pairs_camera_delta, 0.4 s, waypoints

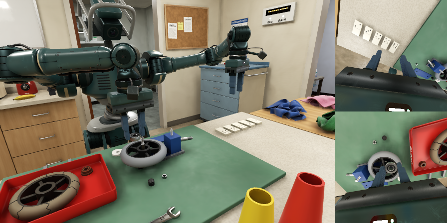R -93 61 521, 4 95 31, -87 19 -45, 33. L 278 -88 751, 5 95 31, -70 25 -66, 53. Base. Camera 360, -5 -95 -31

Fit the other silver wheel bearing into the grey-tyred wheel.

R: position x=+9 y=-51 z=+36 rotation rx=+0.2 ry=-0.1 rz=+0.1 grip=-33 | L: position x=+0 y=+0 z=+0 | base forward=+0 left=+0 turn_left=+0.0
